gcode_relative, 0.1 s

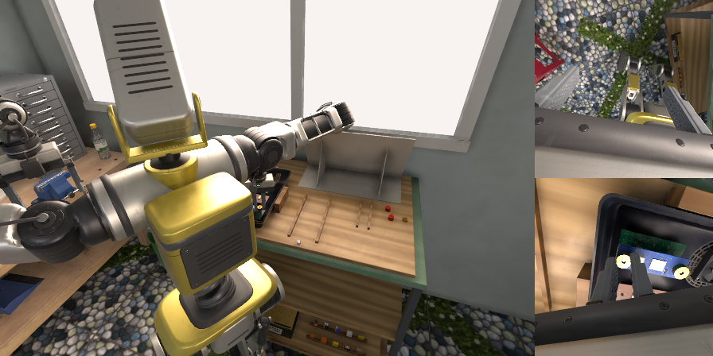R 234 -324 81, 0 0 -100, 53 85 0, 18. L 290 230 370, 0 0 -100, 0 -100 0, 110. Base. Camera -480 136 768, 68 -48 -56, -60 -80 -5

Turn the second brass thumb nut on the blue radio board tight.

T1 G91 G1 X0.0 Y0.0 Z0.0 A-0.2 B-0.1 C-11.7 S12.8
